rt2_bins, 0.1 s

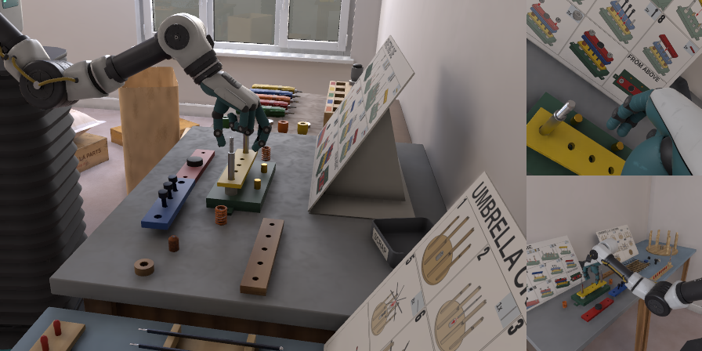R 644 -362 896, 0 -1 -100, 99 -17 0, 52, tips 15 13 124, 23 80 125, 6 81 125, -10 41 65, -22 40 58. Base. Camera 675 -1300 1232, 2 92 -40, 100 -1 3

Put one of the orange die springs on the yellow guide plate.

0 128 129 143 128 128 128 124 127 130 128 128 126 128 128 126 128 128 128 128 129 127 129 128 128 128
